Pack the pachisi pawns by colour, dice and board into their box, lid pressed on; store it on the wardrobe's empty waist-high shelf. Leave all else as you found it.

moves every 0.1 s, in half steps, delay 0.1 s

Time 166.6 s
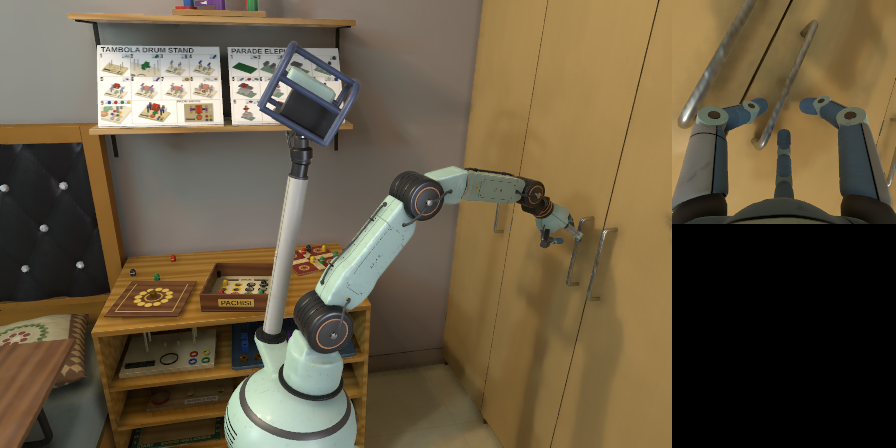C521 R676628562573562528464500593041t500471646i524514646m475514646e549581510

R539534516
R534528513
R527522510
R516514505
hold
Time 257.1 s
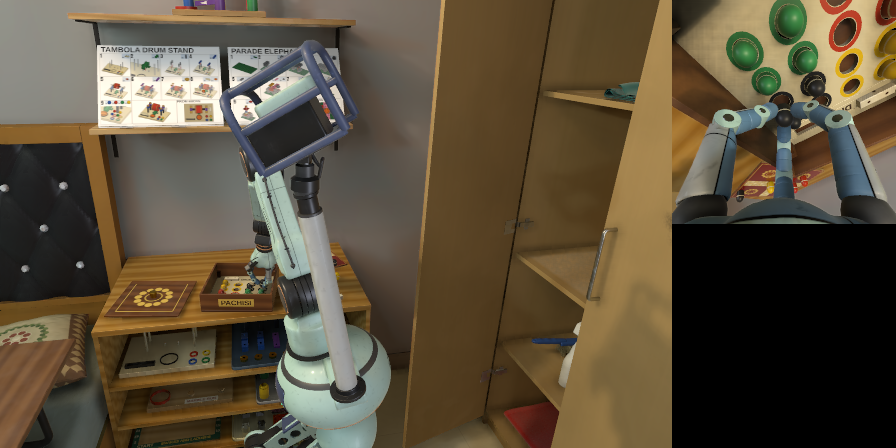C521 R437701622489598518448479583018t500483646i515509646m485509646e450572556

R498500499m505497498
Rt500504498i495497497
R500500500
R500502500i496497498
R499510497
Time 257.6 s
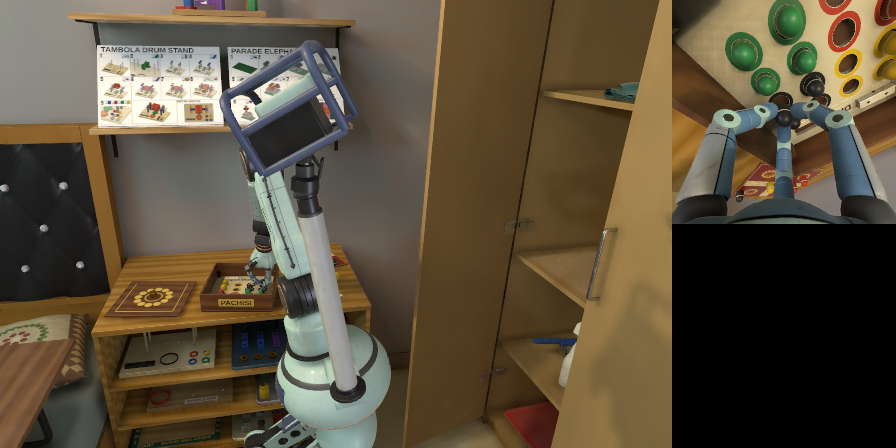C521 R437701622489598518448479583018t500483646i515509646m485509646e450572556

R499518497t500505498i494497497m506496497
R499520497m507496497
R499516497t500504499i496497498m505497498
R500508500t500501500i499499500m501499500
R500504500t500498500i502501500m499501500
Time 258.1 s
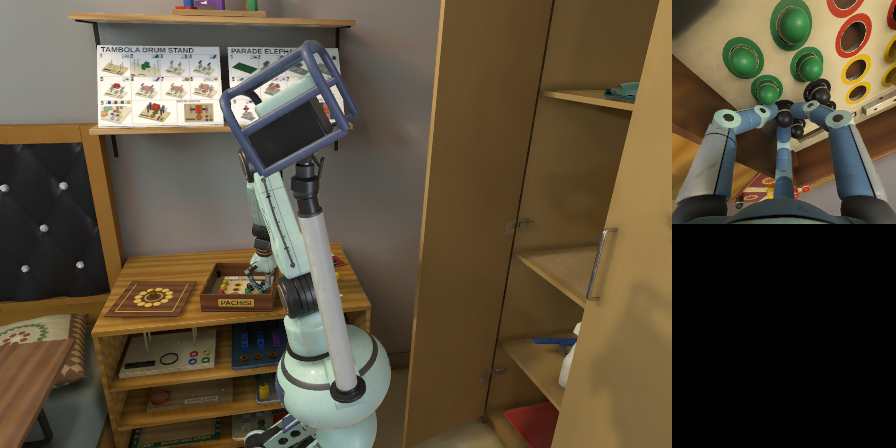C521 R436705621489598518448479583018t500483646i515509646m485509646e449574559

Rt500496500i503502500m497502500
Rt500494500i504502500m496502500
hold
hold
R500474500t500495502
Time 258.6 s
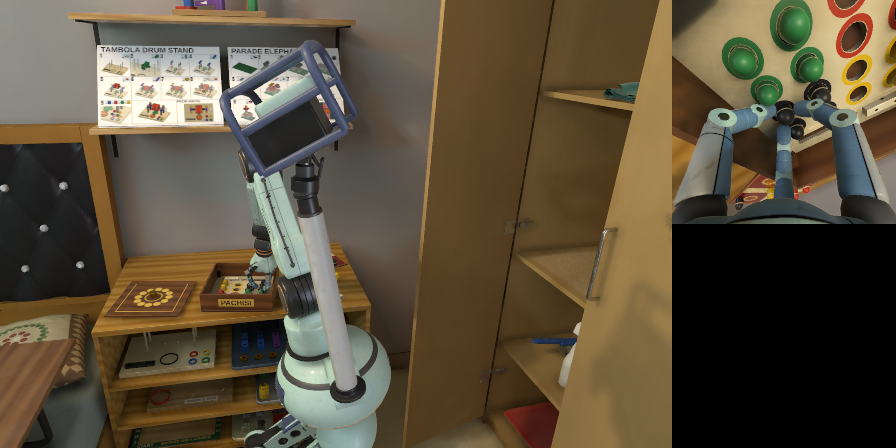C521 R436705621489598518448479583026t500481645i519511646m481511647e449574559

R502446501t500495502
R511426505m499501500
R524424511498502499500t500499500i501501500
R554444526495510497500
R583470538491516496500
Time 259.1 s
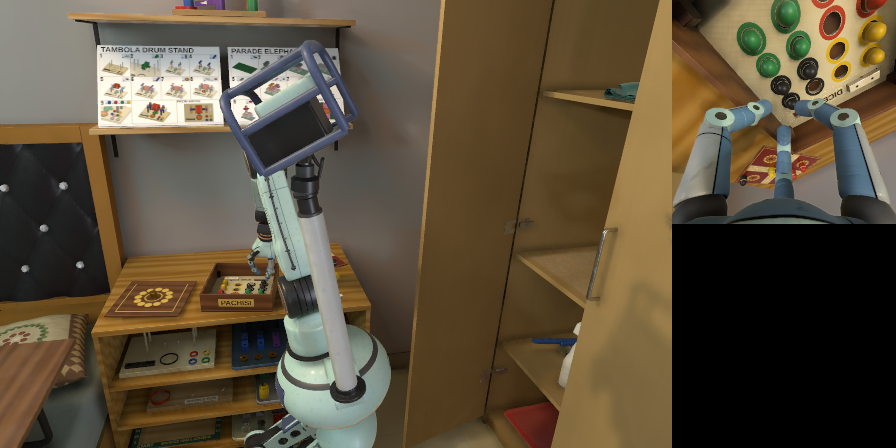C521 R442688624490598517451480585031t500476647i520512646m480512647e455568550

R598488543491518496500
R602498546491518496500
R602504546491518496500
R602508546492518494500
R603512544493518496500
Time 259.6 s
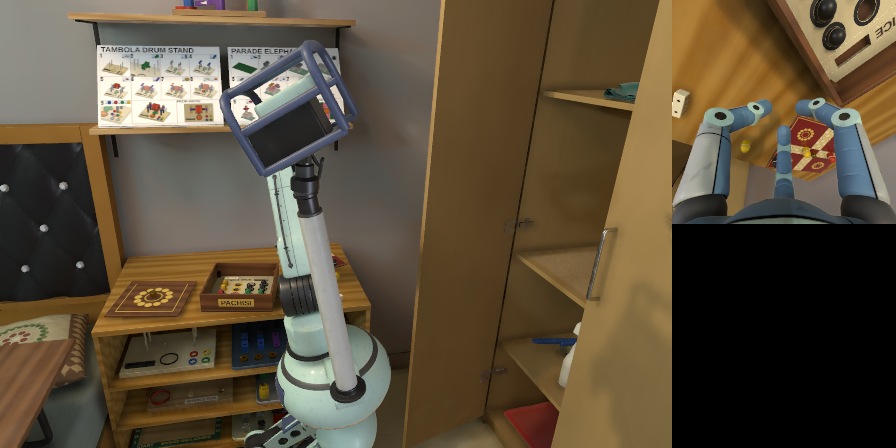C521 R467687635494599510464489592032t500476647i520512646m480512647e462570560

R598516543493516496500
R600522544493516496500
R597524542493516496500
R597528542493516496500
R587530538493514496500
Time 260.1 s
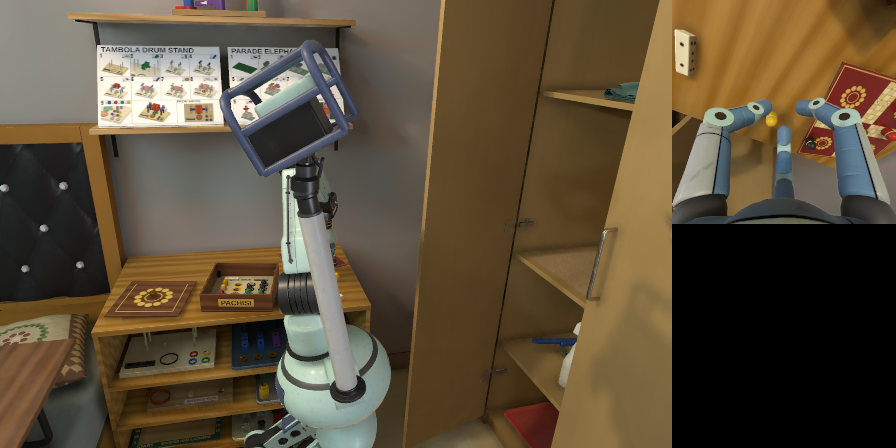C521 R494692646498600503478497598032t500476647i520512646m480512647e473577576

R557536526495510497500
R526538512
R505524503
R500508500
hold
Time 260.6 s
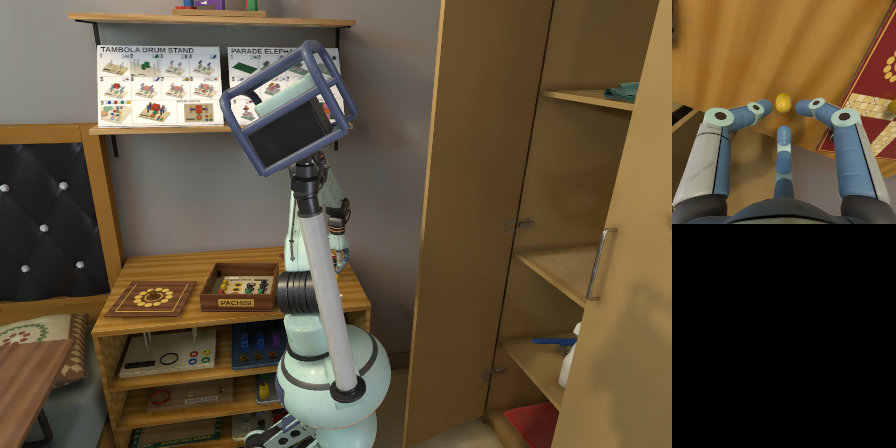C521 R505700651500600500484500599032t500476647i520512646m480512647e481585586

hold
R500514500
R503528499
R503536499
R500532500t500505500i496498500m505497500
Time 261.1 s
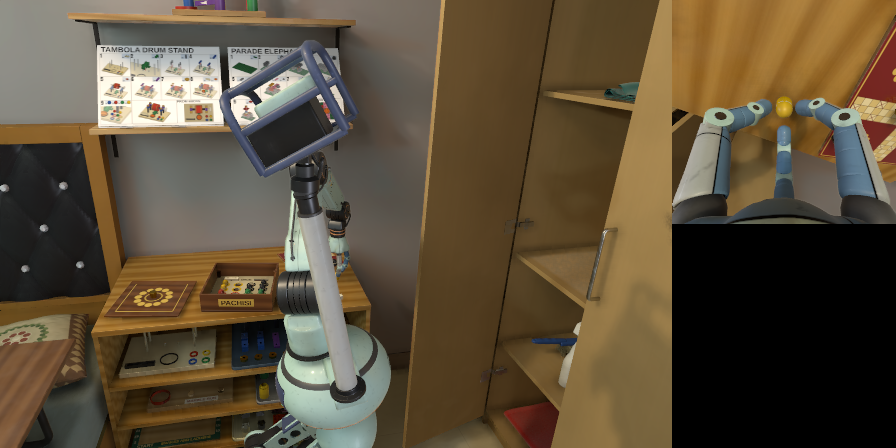C521 R505704650500600500484500599032t500476647i520512646m480512647e481586587

R500520500
R500512500t500505500i496497500
Rt500502499i499499499m502499499
Rt500506498i494496497m507496497
Rt500502500i498499500m501499500
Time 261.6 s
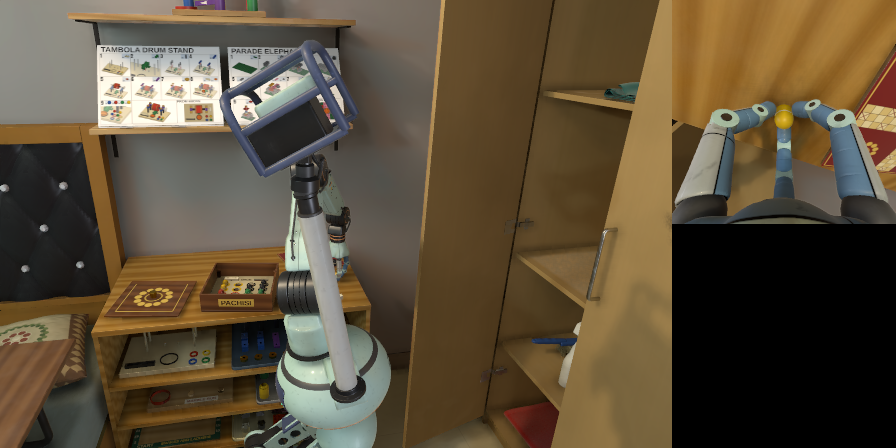C521 R505708650500600500484500599021t500481646i517510646m484509647e482589589

Rt500503499i496498499m505497498
R500496500t500507497i490495496m510494495
R500472500t500510495i487492493m514492492
R496446499t500508496i489494494m511494494
R478432493t500507497i491495495m510495495
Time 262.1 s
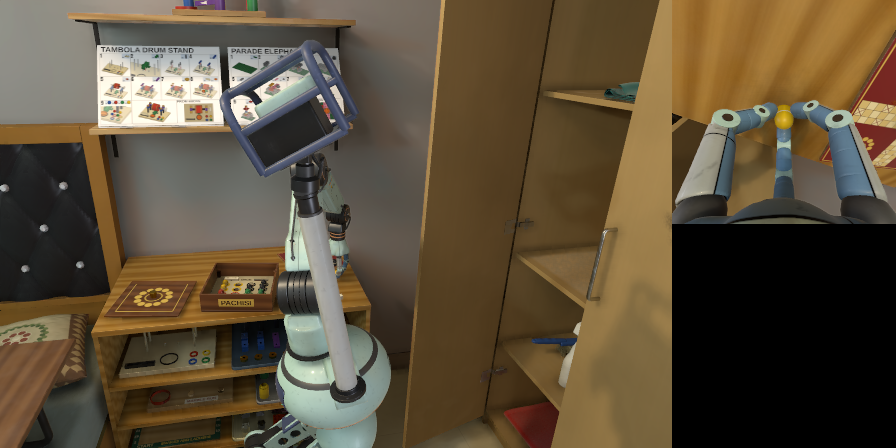C521 R505702650500600500484500599017t500483646i515508646m486508646e481586587

R454430486m509495495
R426446478t500506497i492495496m509495496
R404464471
R395476467
R393478466
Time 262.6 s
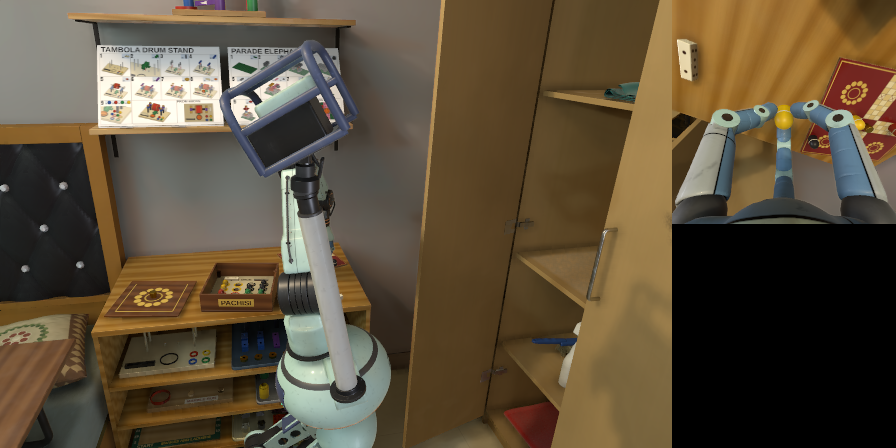C521 R487690645501600500484500599017t500483646i515508646m486508646e472578577

R397482468
R394484468
R392486467
R395490467
R393492466
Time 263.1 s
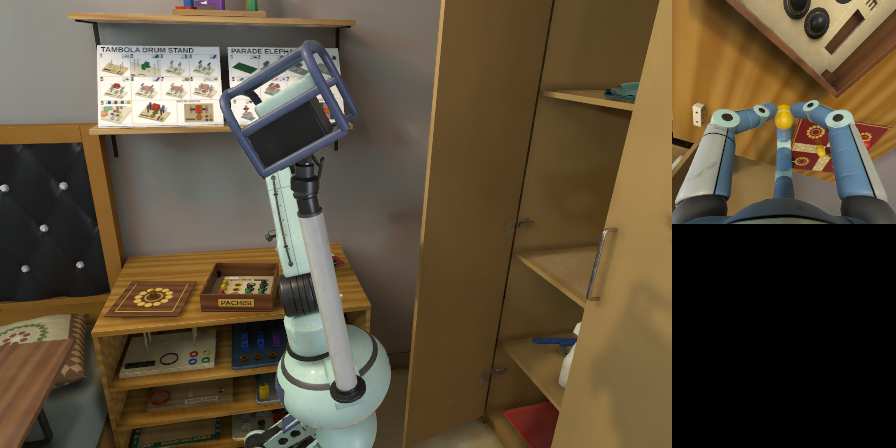C521 R459685636501600500484500599017t500483646i515508646m486508646e459574566

R391494466
R392498467
R394500468
R394504468
R395508467
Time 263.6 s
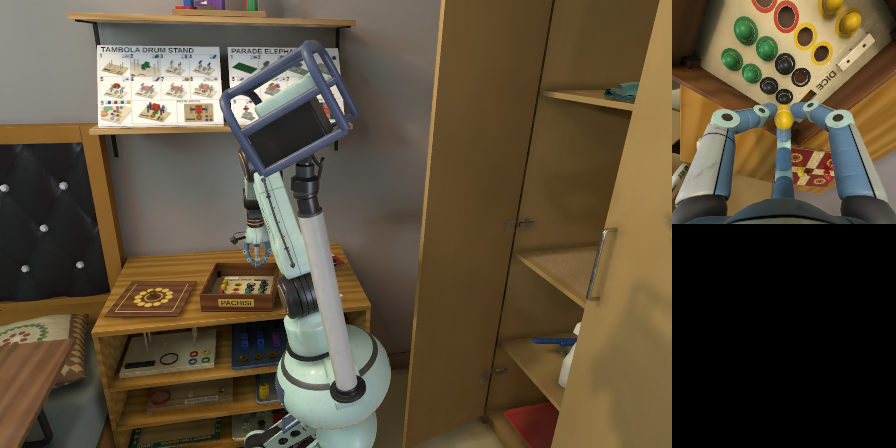C521 R430685627501600500484500599017t500483646i515508646m486508646e449573558

R415522473
R437536480
R465548491
R486554496t500507497i491495495m509495495
R497554498
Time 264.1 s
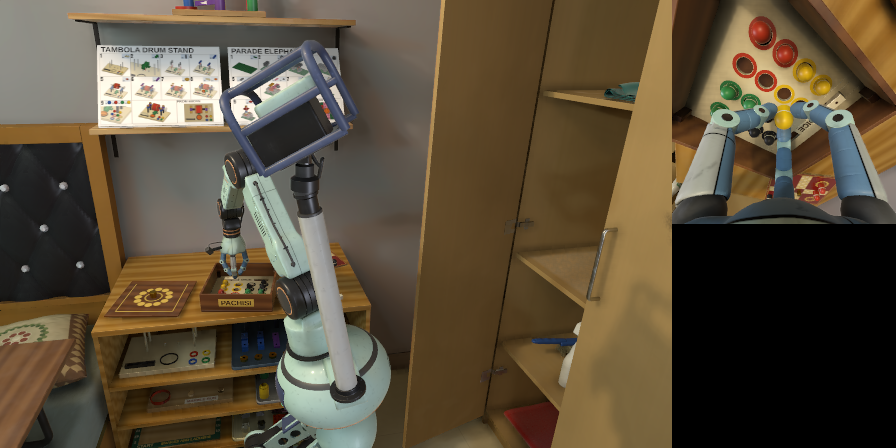C521 R412693622501600500484500599017t500483646i515508646m486508646e441578559

R500546500
R502528501
Ri490495495m510495495
R500500500t500508497
Ri490494495
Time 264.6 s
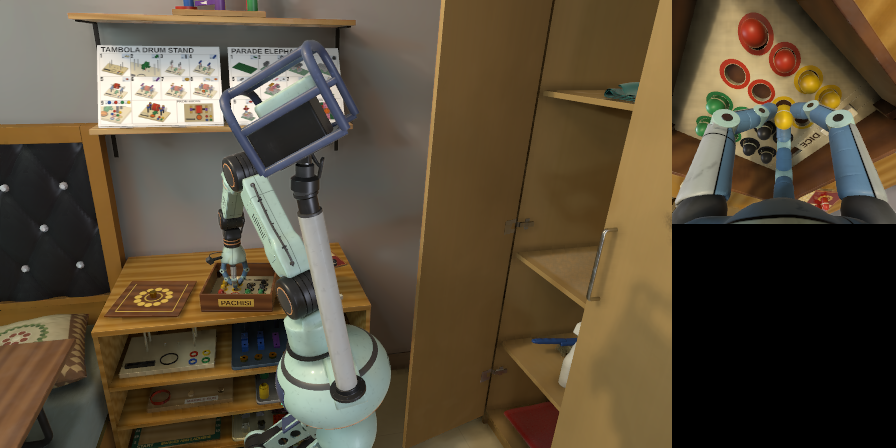C521 R412701622500600500484500599017t500483646i515508645m486508646e438581563

R500502500
R503510502
R505518503
R503518502t500507497i491495496m509495496
R500516500t500505498i493496497m506496497
